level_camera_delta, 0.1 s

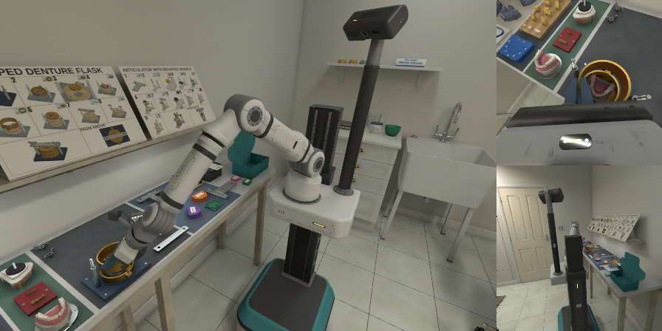R -376 554 524, -71 70 -5, -6 1 100, 5. Base. Camera 645, 2 40 92, 100 -4 0

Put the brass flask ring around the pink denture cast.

R499507501501500501495 B500500500
